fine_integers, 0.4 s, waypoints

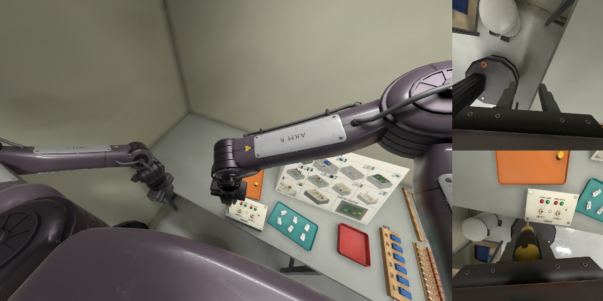R 331 94 208, 1 0 -100, 17 -99 0, 33. L 292 365 103, 0 0 -100, 99 12 0, 42. Base. Head 20 50. Camera 127 30 755, 60 22 -77, 34 -94 0
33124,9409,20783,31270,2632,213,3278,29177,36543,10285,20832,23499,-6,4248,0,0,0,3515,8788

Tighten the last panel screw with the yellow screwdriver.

33046,9373,20812,26953,16203,245,49,29155,36573,10276,20828,23499,-11,4248,3,7,3,3510,8787
